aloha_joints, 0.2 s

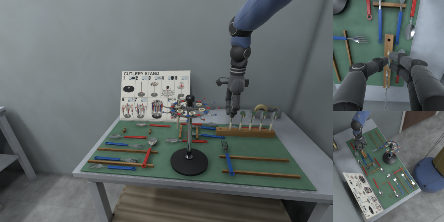R joints 91 47 -124 78 -57 7 123, 822 -498 134, 0 -1 -100, 100 0 0, 0, tips 0 -11 176, 15 10 178, -15 12 178. Torso joints 896. Base. Camera 76 -320 504, 88 16 -44, 15 -99 -5
[1.581, 0.813, -2.172, 1.359, -0.994, 0.115, 2.151, 0.00, 0.000, -0.011, 0.176, 0.015, 0.010, 0.178, -0.015, 0.012, 0.178, 0.896, 0.000, 0.000, 0.000]

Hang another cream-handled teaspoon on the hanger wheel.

[1.582, 0.814, -2.172, 1.359, -0.995, 0.116, 2.150, 0.00, 0.000, -0.009, 0.176, 0.015, 0.006, 0.178, -0.015, 0.008, 0.178, 0.896, 0.000, 0.000, 0.000]
